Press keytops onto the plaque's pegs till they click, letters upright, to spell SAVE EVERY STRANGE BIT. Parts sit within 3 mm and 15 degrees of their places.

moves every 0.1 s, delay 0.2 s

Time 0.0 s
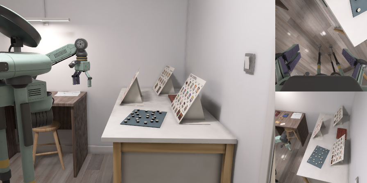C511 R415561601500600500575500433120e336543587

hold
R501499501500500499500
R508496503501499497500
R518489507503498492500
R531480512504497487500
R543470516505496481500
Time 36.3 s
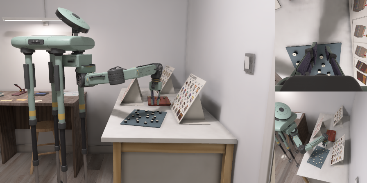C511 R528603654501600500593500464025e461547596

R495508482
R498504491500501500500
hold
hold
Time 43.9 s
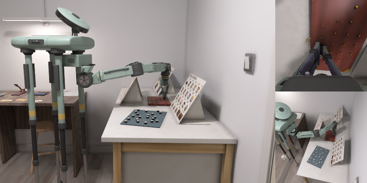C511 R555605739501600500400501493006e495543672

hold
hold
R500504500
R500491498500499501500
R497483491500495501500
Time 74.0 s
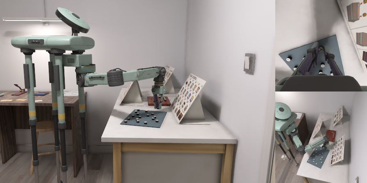C511 R535603657500600500580500440016e465547599

R506492550500542500500e525487530
R507496554500546500500e526487534
R506498557500547500500e525488537
R507500558501549500500e525492540
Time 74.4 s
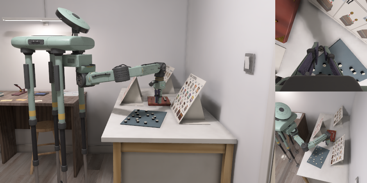C511 R537599676500600499535499406016e475542611

R507500557501548499500e523492542
R506500558500549499500e521494544
R506500557500548499500e519494546
R507501556501548500500e516496547
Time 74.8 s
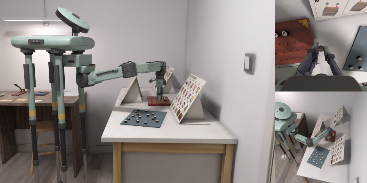C511 R540598701500600499466499406016e486539629

R507500556501548500500e514497549
R506501555500547499500e511498550
R506503554500545499500e508500550
R506505548500541499500e505503546
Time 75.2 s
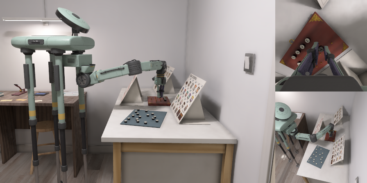C511 R544599727499600499410499457016e492537650

R505506538500533499500e503504538
R504506529500525499500e500503527
R503504516501514499500
R501502507501507500500
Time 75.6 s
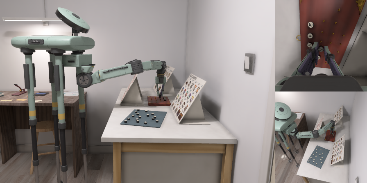C511 R546601741500600499400500496016e494539668

R501501501500503500500
hold
R500500500
hold
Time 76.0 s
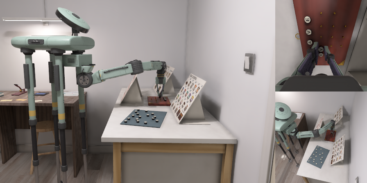C511 R546602743500600500400500503016e494539669

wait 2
R500503500
R500508500
R499512500
R500511500
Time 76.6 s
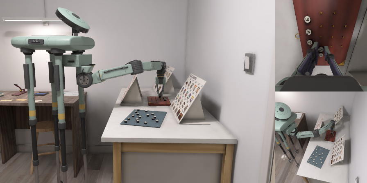C511 R546603743500600500400500502016e494540669

R500507500500500500510
R500503501500500500505
R500497501
R500491500
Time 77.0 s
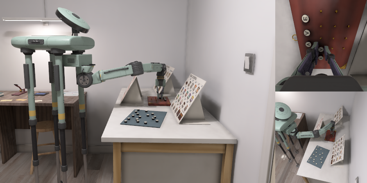C511 R546606743500600500400500502023e495542669

R500490500500500500482
R500493500
hold
R500501500
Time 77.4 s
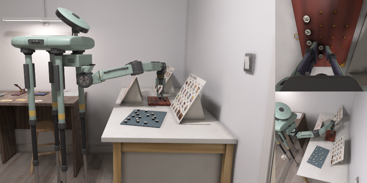C511 R546603744500600500400500502012e495540669

R500502500
R500503500
R500508500
R500517500
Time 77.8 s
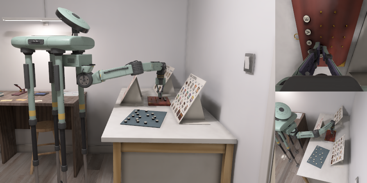C511 R546604744500600500400500502007e495541669

R500518499
R500518499
hold
R500518499
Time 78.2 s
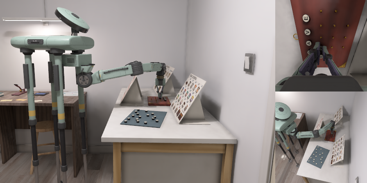C511 R546605744501600500400501502007e495542669

hold
R500510499
R500497499
R499486495
R498480487e496485486
R497482473501501500518
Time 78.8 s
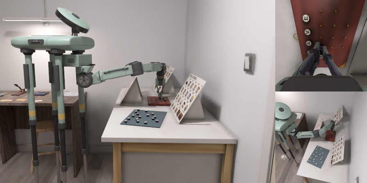C511 R546604743500600500400500502007e495541669

R496490458
R495495446500501500500
R493497439e488491444
R492499434e483491441
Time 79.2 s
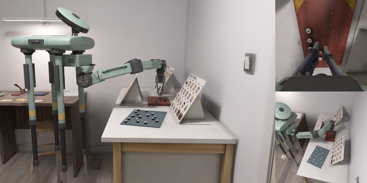C511 R544598730500600500400500503019e492536652

R493500434500501501500e480493445
R493500431e477495446
R492500432e474497449
R492500432e472498452
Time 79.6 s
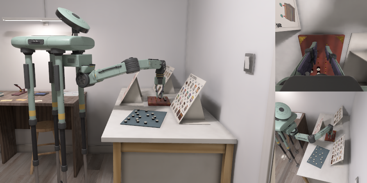C511 R541597703501600501400501505025e484533628

R493500434499501501500e471500457
R493500433e469500460
R492501432e467501462
R493501433500501500500e466502465
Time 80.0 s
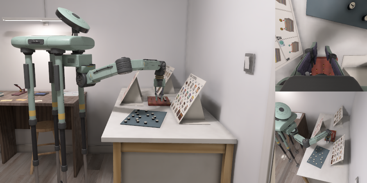C511 R537597675500600500400500506025e471532609

R493500434e467503469
R493500433e467502473
R492500433499501501500e468503476
R493503434e470506479
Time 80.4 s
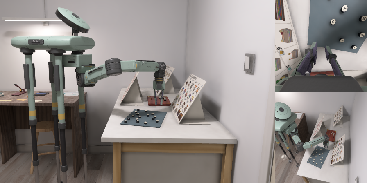C511 R534597646500600501400500506025e456533596

R493506433e471507481
R493510435500501500500e473509483
R493513441e478510486
R494515449e484509490
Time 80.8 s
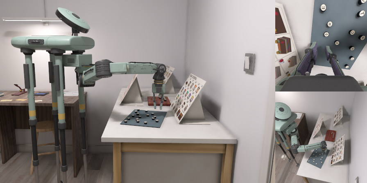C511 R530599618500600500400500507025e443537587

R496514462e489509493
R498510475
R499506486
R499502494499501500500
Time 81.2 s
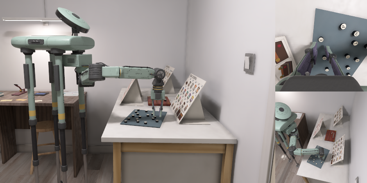C511 R527605598500600501400500508025e438541584

hold
hold
hold
hold
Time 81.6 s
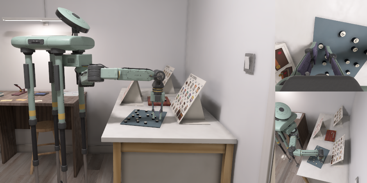C511 R527605596500600500400500509025e438541584

hold
R501506500
R501511500
R500513500
R500510500500500500489
R500506500
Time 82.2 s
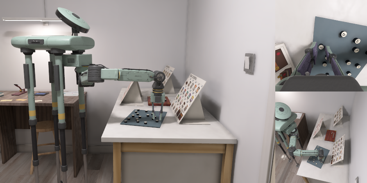C511 R527608596500600500400500509025e438543584

hold
hold
R500499500500500500491
R500492500500500500491
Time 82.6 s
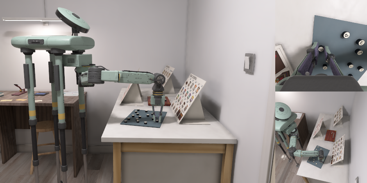C511 R527611597500600500400500509017e438544583

R500485501500500500492
R501480508e500488503
R502479519e505484506
R504481537
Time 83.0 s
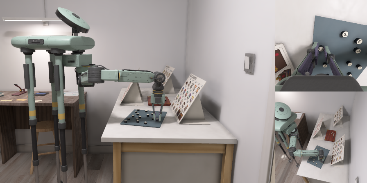C511 R527605598500600500400500509016e438541584

R506485551
R507492561500499500500e522492513
R508496566e526492516
R508498570500499500500e530494519
